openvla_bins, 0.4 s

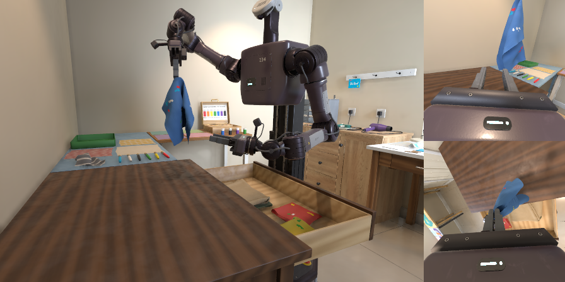R -144 -265 947, 5 97 -26, -11 26 96, 2. L 10 -12 878, -95 -20 24, 27 -17 95, 36. Base. Camera 451, 0 -99 -17

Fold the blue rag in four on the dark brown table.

130 116 120 127 87 122 0 120 120 144 137 125 155 84 128 128 128
